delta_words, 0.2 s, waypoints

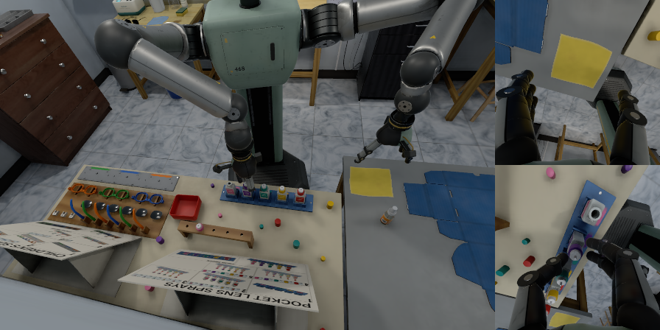R -81 700 454, 0 100 0, -30 0 95, 28, tips 0 -24 145, 23 22 147, 0 22 147, -23 98 134. L 366 667 500, 0 100 1, -100 0 -5, 126, tips 0 76 145, 23 -74 147, 0 -74 147, -23 -74 147. Base. Camera 1557, -9 79 60, 99 12 0

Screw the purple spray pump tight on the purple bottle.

R left 2 down 1 away 3 ccw 30t500500500i500500500m500500500r500504496 L right 0 B500500500
